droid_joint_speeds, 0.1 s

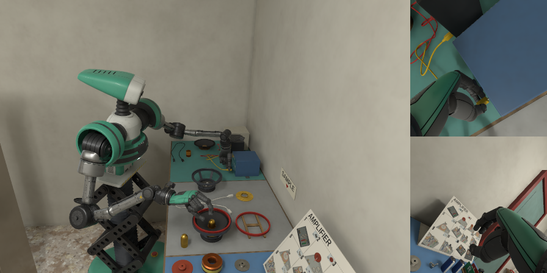R joints -3 24 10 130 4 -37 12, 534 -321 237, 76 -17 -63, 65 7 76, 29, tips 15 25 124, 23 68 125, 6 69 126, -10 40 66, -21 39 59. L joints 30 50 -20 90 48 -98 122, 501 383 46, 23 -49 -84, 25 -80 54, 7, tips 15 -33 125, 23 -56 125, 7 -55 125, -10 -43 56, -22 -42 51. Torso joints 278. Base. Camera 731 -1119 886, -23 89 -38, 97 26 2

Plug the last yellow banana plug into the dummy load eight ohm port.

[0.00, 0.00, 0.00, 0.00, 0.00, 0.00, 0.00, 0.70, 0.000, 0.000, 0.000, 0.000, 0.000, 0.000, 0.000, 0.000, 0.000, 0.000, 0.000, 0.000, 0.000, 0.000, 0.000, 0.09, -0.04, -0.03, -0.11, -0.03, 0.00, -0.05, 1.00, 0.000, 0.000, 0.000, 0.000, 0.000, 0.000, 0.000, 0.000, 0.000, 0.000, 0.000, 0.000, 0.000, 0.000, 0.000, 0.000, 0.000, 0.000, 0.00]
